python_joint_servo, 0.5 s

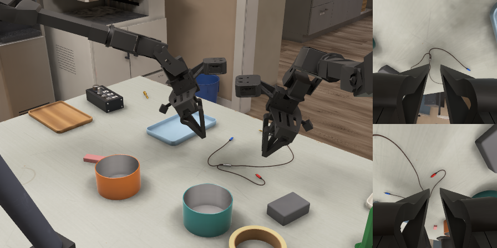R joints 36 33 73 20 68 -88, 448 -109 76, -8 33 -94, -89 -45 -8, 16. L joints 46 30 79 12 45 -14, 436 35 80, 20 -42 -88, 81 58 -9, 18. Camera -248 -401 512, 73 51 -45, 57 -82 0
right.servo_j([0.628, 0.569, 1.274, 0.346, 1.189, -1.539])
right.gripper.move(0.016)
left.servo_j([0.805, 0.520, 1.386, 0.213, 0.782, -0.238])
left.gripper.move(0.018)

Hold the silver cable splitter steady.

right.servo_j([0.495, 0.467, 1.462, 0.507, 1.194, -1.663])
left.servo_j([0.841, 0.680, 1.186, 0.180, 0.821, -0.215])
